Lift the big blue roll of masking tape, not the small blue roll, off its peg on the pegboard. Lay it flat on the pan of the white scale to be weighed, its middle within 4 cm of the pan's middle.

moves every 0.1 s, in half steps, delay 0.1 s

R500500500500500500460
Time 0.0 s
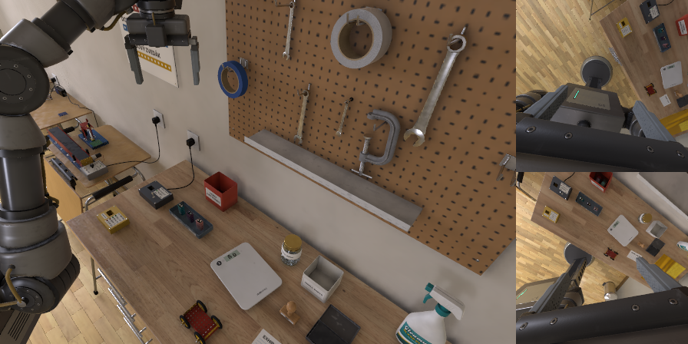C539 R456572408500600500600500504110e406553364 L338572391500600500600500504110e281553357

R507504512501498493460
R517514534502496483460
R527522556503494473460
R533528571505492465464
R537530578506490462500
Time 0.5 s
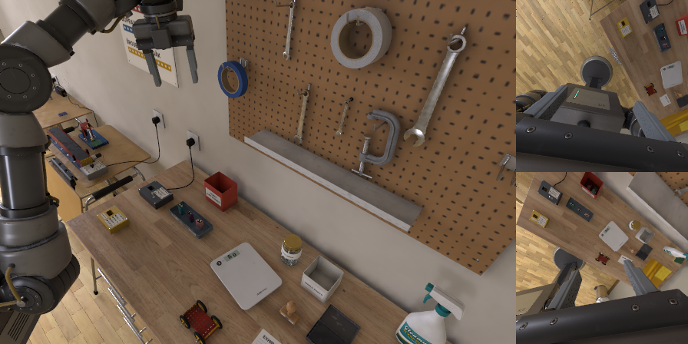C539 R460575415513599501599487507070e405554367 L338572391500600500600500504110e281553357

R537530578508488461500
R535532574511488462500
R531532567513488463500
R528532565516486463500
R524532562517486465500
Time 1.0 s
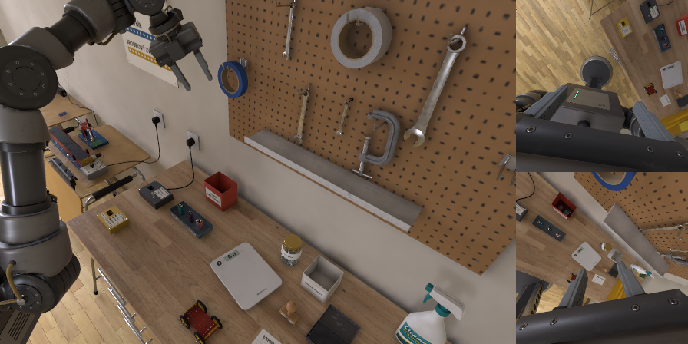C539 R469583434543589511588455514050e402556371 L338572391500600500600500504110e281553357

R517534559521484468500
R514536557523484468500
R509536552523482468500e466496485
R507536549524482470500e459500496
R505534545524482470500e455504505
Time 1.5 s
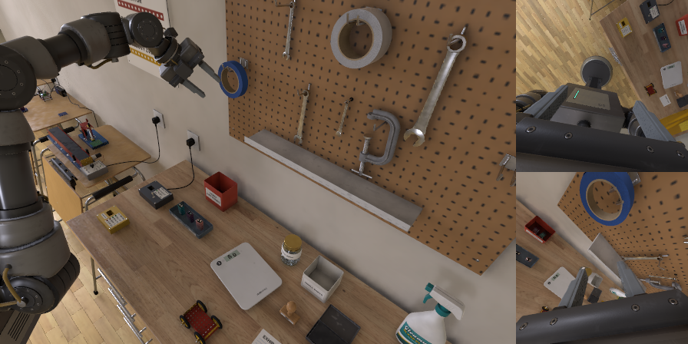C539 R474592448564570532570430515050e397554366 L338572391500600500600500505110e281553357

R503532542524482473500e453510515
R501534538524482473500e450518526
R500532537524482473500e447526537
R498532538523482471500e447534548
R497528539524482470500e451540555
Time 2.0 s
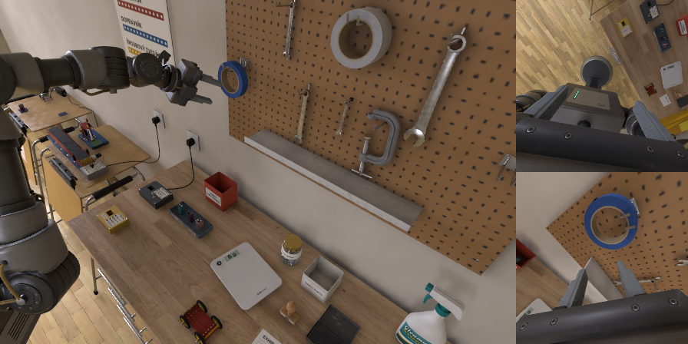C539 R474600458571545554548413509050e385558372 L338572391500600500600500504110e281553357

R495526540524484470500
R494522538524486470500
R496518534521488472500
R497512527517490477500
R498506517512494484500
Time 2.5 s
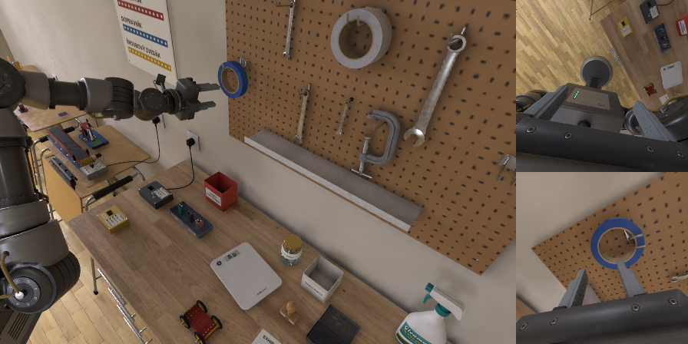C539 R474606468571515569524403495050e377568385 L338572391500600500600500504110e281553357

hold
R498498501
hold
hold
R517508525501496497500
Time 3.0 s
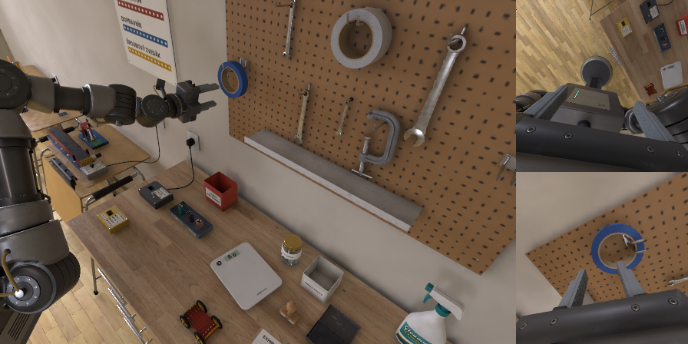C539 R473607470570509570520402492050e376571389 L338572391500600500600500504110e281553357

R532516549503494494500
R543520560503494494500
R540516555502494495500e551522538
R534508543e544514525
R524500526
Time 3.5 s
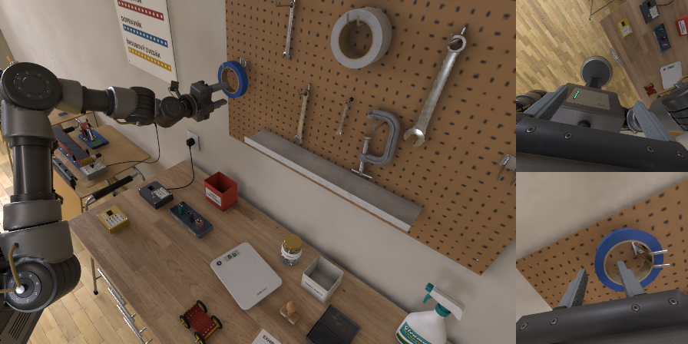C539 R481610481568505574516402492050e385575398 L339572392500600500600500504110e281553357

R515496514
R507498508
R503500505
R502502503
hold
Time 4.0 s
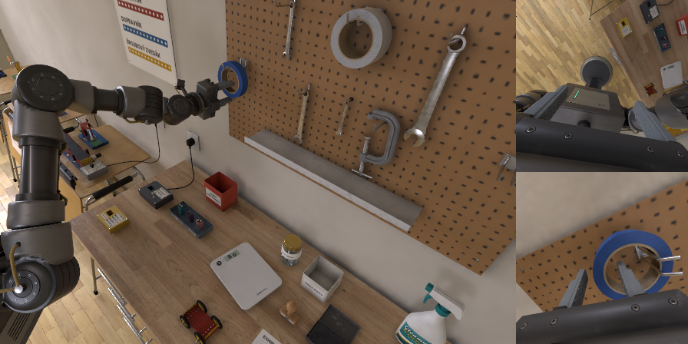C539 R484610484567505574516402492050e390577400 L338572391500600500600500504110e281553357

hold
hold
hold
hold
R497498499
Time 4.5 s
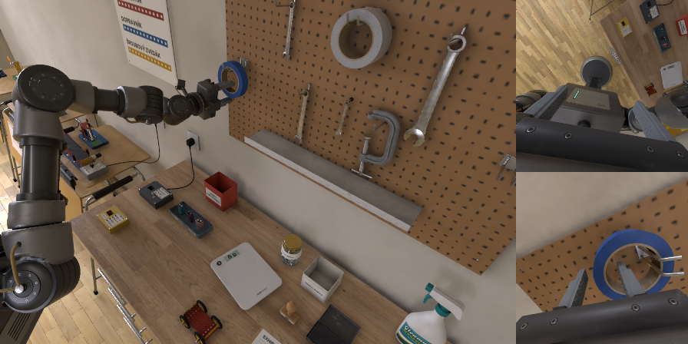C539 R485610484567505574516402492050e390577400 L338572391500600500600500504110e281553357

hold
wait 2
R500500500500500500460
R500500500500500500460
R500500500500500500460
R500500500500500500460
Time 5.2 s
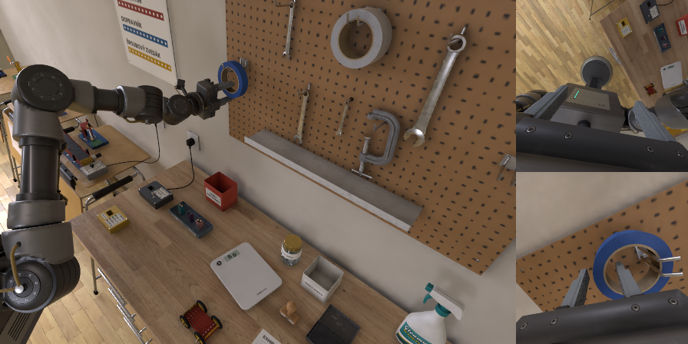C539 R484610484567505574516402492038e390577400 L338572391500600500600500504110e281553357

R500500500500500500469
hold
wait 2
R499492498
R500480500
R500468500
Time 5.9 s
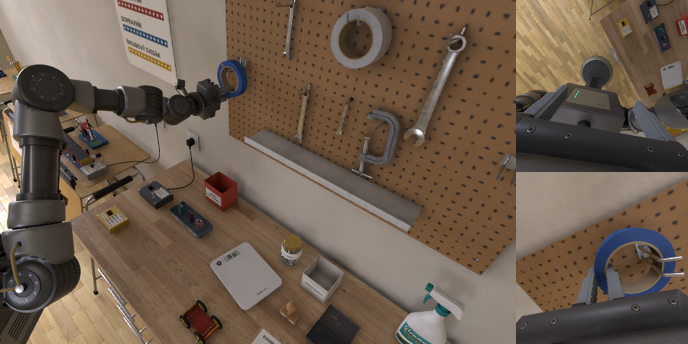C539 R484610484567505574516402492015e390577400 L338572391500600500600500504110e281553357

R499464498
R494468494
R489478485
R480488477
R467492466
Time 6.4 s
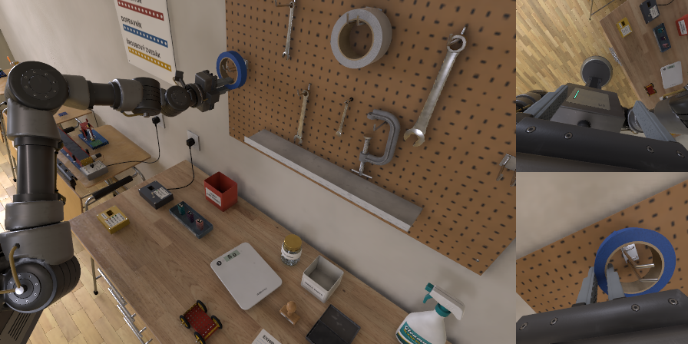C539 R484603483567505574516402492015e389574397 L338572391500600500600500504110e281553357

R460494458
R458496455e459482468
R468496463e469486474
Re485494486
R498500497
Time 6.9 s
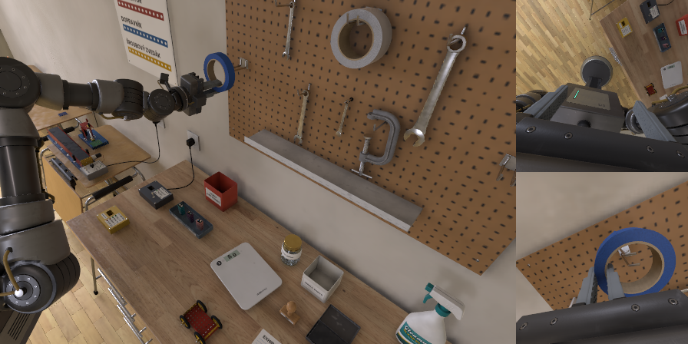C539 R475601474567504574516402491015e380570390 L338572391500600500600500504110e281553357

hold
hold
hold
hold
R496498498
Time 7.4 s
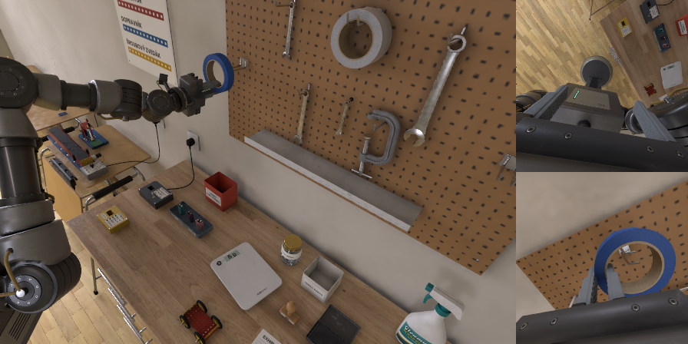C539 R475602474567505574516402492015e379570390 L339572391500600500600500504110e281554357

R496498498
hold
hold
hold
hold
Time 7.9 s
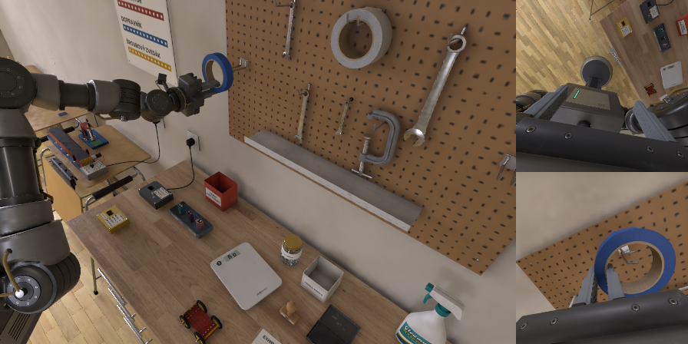C539 R474602474567505574516402492015e379570390 L338572391500600500600500504110e281554357

R496518477496500505500
R492540454490500510500
R493564431481500515500e504472463
R499578418477500520500e518466458
R504588410474500524500
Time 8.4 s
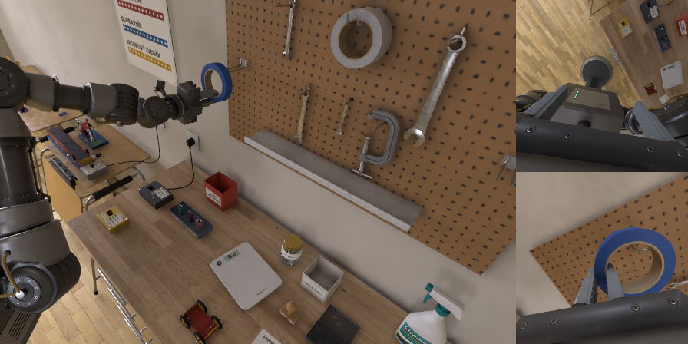C539 R473609466567514573522402498015e378567386 L338572391500600500600500504110e281554357

R508592413474500524500e525480479
R512596415474500524500e531486489
R514596419474500524500e538492502
R516596419474500524500e551492501
R518596418473500525500e556498510
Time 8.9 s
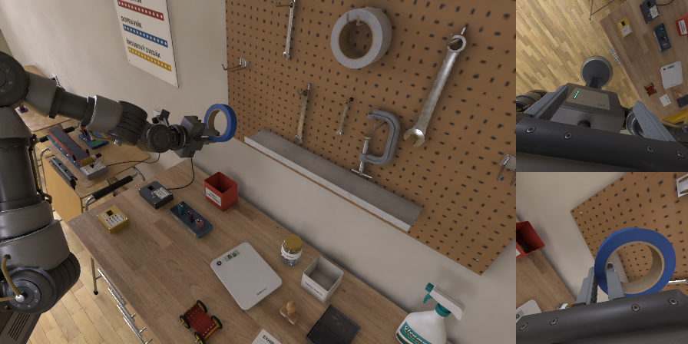C539 R475632444561542567541411519015e386562380 L338572391500600500600500504110e281553357

R520598417473500525500
R521598419473500525500
R522598421474500524500
R522598425474500524500e597506500
R522600425472500523500e598514502
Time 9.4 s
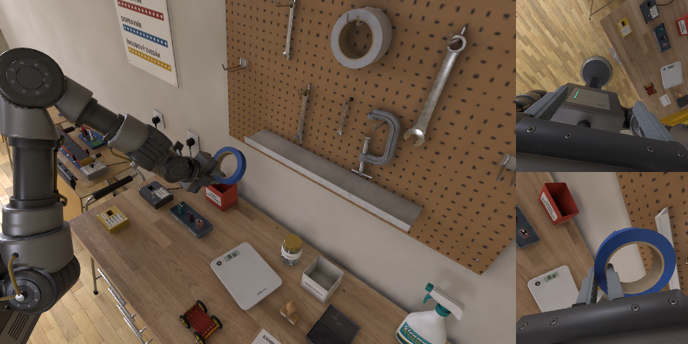C539 R480657424549568554558428538015e404562381 L338572391500600500600500504110e281553357

R521598428472500523500e596522508
R522598430473500525500e596532512
R523600432473500525500e595542518
R524604436473500525500e592554521
R522606437473502525500e590562525
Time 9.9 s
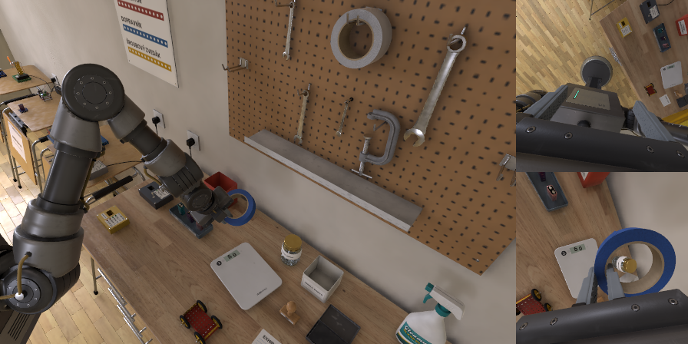C539 R485682406532588536571453552015e430568383 L338572391500600500600500504110e281553357

R520608443473502525500e586572527
R521608447472500523500e580580528
R518610455472500523500
R515608462474500524500
R509592474477500520500
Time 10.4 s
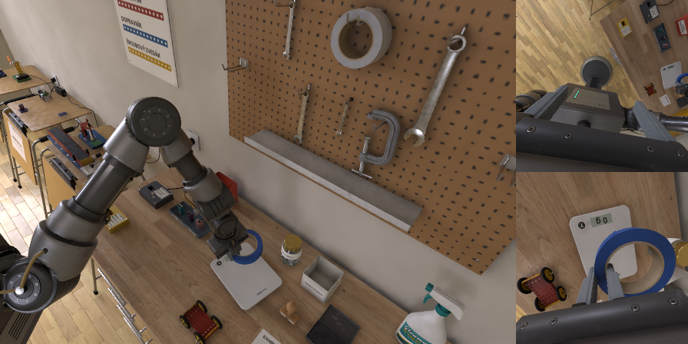C539 R491710392511599512578483560015e451587390 L338572391500600500600500504110e281553357

R504570486483500514500
R500538496491500508500
R499512498
hold
hold
